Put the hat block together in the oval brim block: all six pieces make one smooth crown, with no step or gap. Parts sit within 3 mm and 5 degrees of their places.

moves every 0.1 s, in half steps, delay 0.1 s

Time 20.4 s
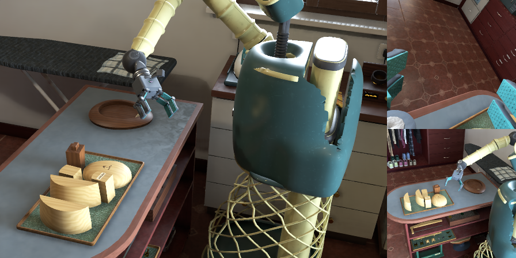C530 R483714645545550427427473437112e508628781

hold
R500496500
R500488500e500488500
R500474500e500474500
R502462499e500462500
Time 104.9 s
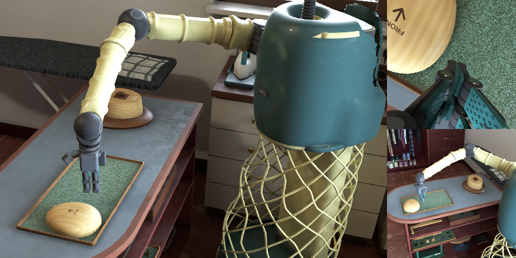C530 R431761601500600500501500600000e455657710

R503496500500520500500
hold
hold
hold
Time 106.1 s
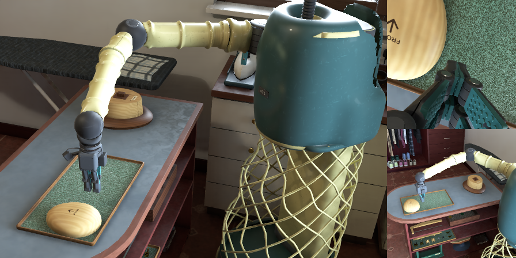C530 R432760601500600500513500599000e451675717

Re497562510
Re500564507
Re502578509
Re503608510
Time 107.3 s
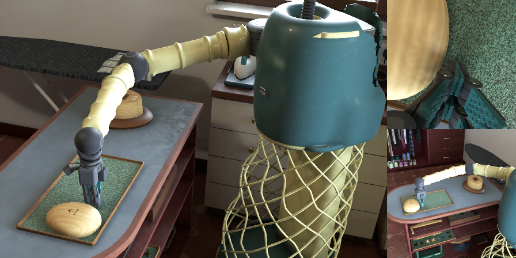C530 R431774597501600502517498599000e454702714

R499504488
R498508494
R499514496
R499520496500498500500
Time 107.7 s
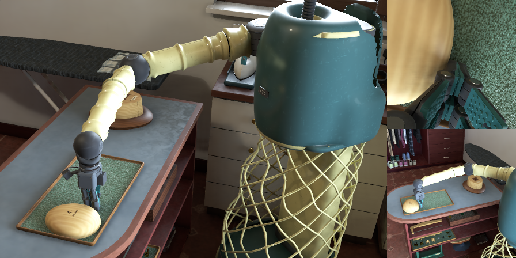C530 R431774596500600502517498598000e455703712

R499526496498494501500
R501526494498486504500
R502524493497480510500
R504522492496482518500
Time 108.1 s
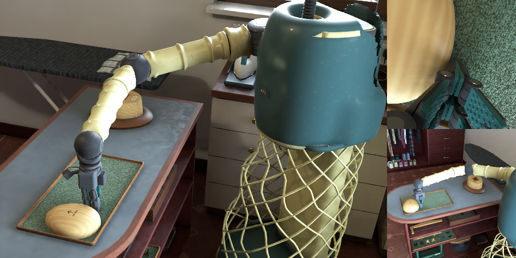C530 R431774596499600500512500599000e454702713

R505520494492484526500
R506520495490484527500
R506520501490484527500
R507520500490484527500
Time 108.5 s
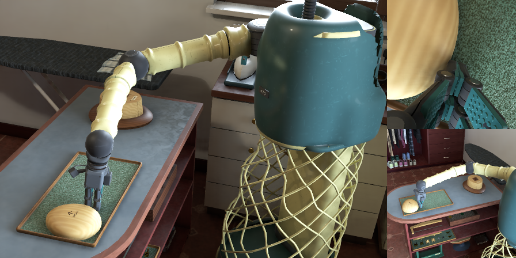C530 R432773595483598493503507600000e453700718

R506520498490482527500
R506520498491480524500
R504522499491480522500
R504522499492478519500
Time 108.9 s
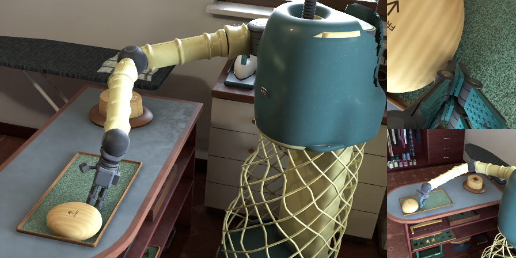C530 R434772595466592483491515598000e451698724

R504522499490476517500e497516532
R506522498490474517500
R506522498492474516500
R504524499492474513500
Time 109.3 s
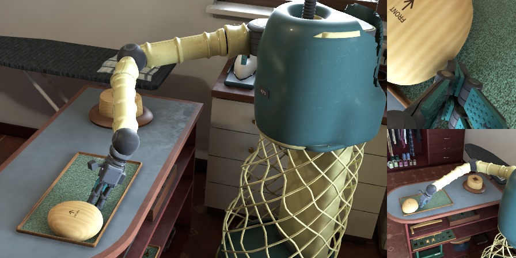C530 R435772595457584467472522593000e450699731

R504524499493472510500
R503524498494470509500
R503524498496470508500
R503524498496468505500
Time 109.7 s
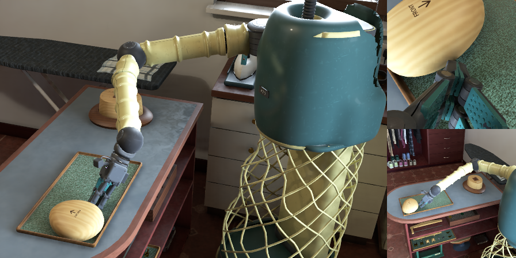C530 R436771595457578455456526586000e449700739

R503524498496468505500
R503524498498468504500
R502524496500470503500
R504524495501470502500
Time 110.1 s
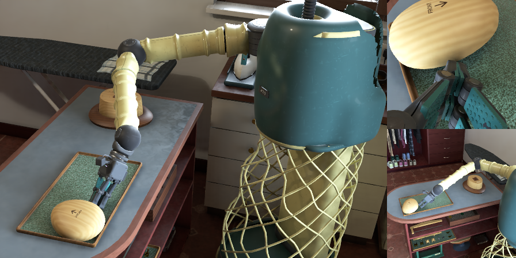C530 R437771595467574441436528571000e449699745

R504524495503468500500
R502526493503468500500
R502526493504468499500e498482497
R501526492504468499500e497476490
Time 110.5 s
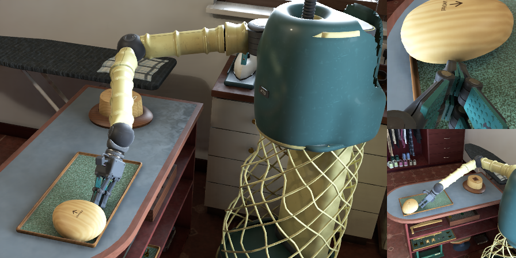C530 R437771595480573435422528556000e448694748

R503526490507468500500e497468482
R503526490509468498500e498470477
R503526490510470500500
R501526494513472500500
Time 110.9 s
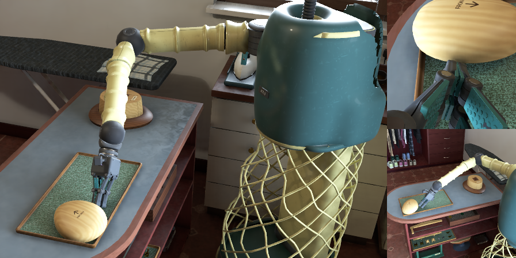C530 R438771594493574433413528540000e447688746

R502526496514476499500
R503526498522486499500
R502526499530496500500
R503526500533502500500
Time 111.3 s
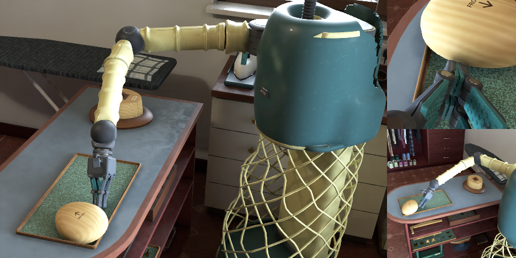C530 R438771594502581441408524531000e447684740

R503526500533504500500
R503526500532504499500
R502526503532502499500
R502524503532502499500
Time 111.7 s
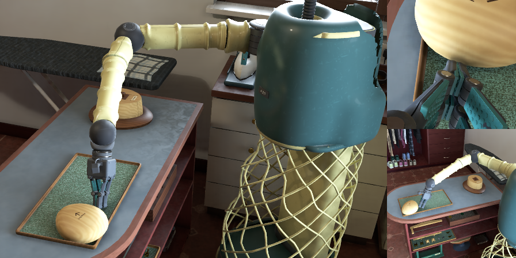C530 R438772595500592461409516539000e449677729

R502522503530502500500
R503514508524502499500
R505500514519500498500
R506480518512500499500
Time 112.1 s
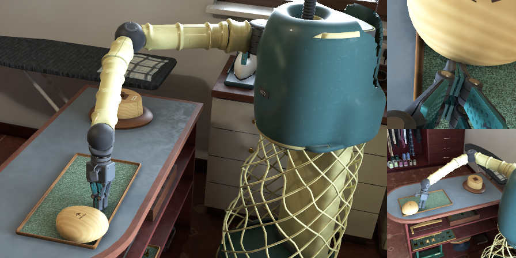C530 R439773596500598481410508542000e451674719

R505464516
R503472510
hold
R502502499
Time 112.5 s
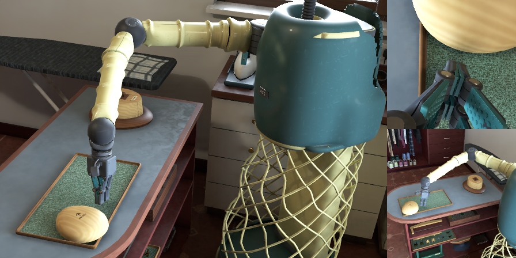C530 R439768598500599483410507542000e450670721

hold
hold
R500496500
R500488500
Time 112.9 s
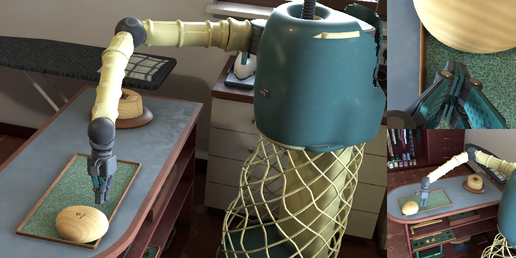C530 R440768598500599483410507542000e450670721

R500472500
R503448500
R503428500
R500418500
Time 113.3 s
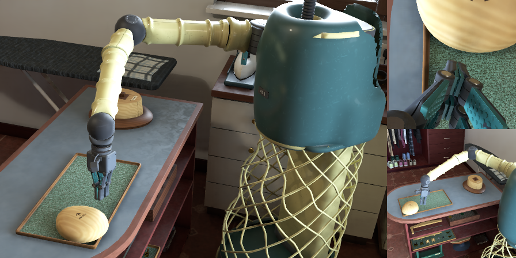C530 R440758598500599483410507542000e451664723

R500416500500500500500
R500416500
R500422500
R501442502
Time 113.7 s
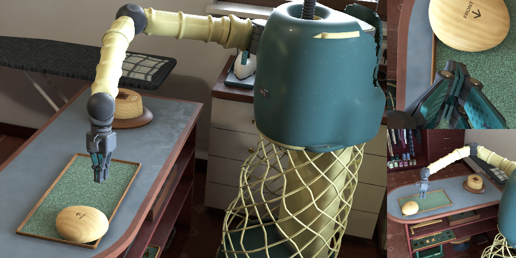C530 R439742598500598483410507542000e451655725

R500464500
R500484500
R502494499
hold
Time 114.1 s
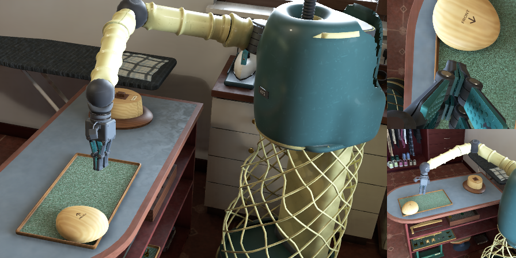C530 R439735598500599483410507542000e452653726

hold
B500500501
B504500508
B510500520
